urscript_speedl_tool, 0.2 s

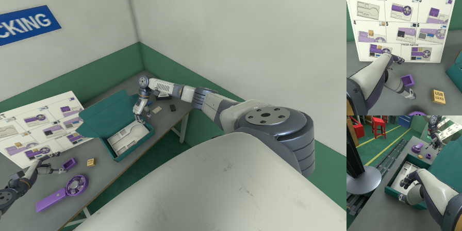R -162 617 380, 22 95 -21, -69 0 -72, 20, tips 15 29 124, 24 64 126, 7 64 125, -10 40 66, -22 39 59. L -578 648 144, 43 79 45, 72 0 -69, 96, tips 15 12 123, 24 -105 124, 6 -106 126, -10 -40 66, -21 -39 60. Base. Camera 1518, 0 83 56, 100 0 0

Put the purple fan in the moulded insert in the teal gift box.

speedl(in_tool([0.000, 0.000, 0.000, 0.00, 0.00, 0.00]), a=5) # right
rq_move(202) # right
set_thumb([0.000, 0.000, 0.000]) # right
set_index([0.000, 0.000, 0.000]) # right
set_middle([0.000, 0.000, 0.000]) # right
set_ring([0.000, 0.000, 0.000]) # right
set_little([0.000, 0.000, 0.000]) # right
speedl(in_tool([-0.023, 0.046, -0.016, -0.05, -0.19, 0.07]), a=5) # left
rq_move(38) # left
set_thumb([-0.002, -0.060, 0.012]) # left
set_index([0.002, 0.062, 0.006]) # left
set_middle([0.001, 0.059, 0.000]) # left
set_ring([0.000, 0.000, 0.000]) # left
set_little([0.000, 0.000, 0.000]) # left
set_base([0.000, 0.000, 0.00])
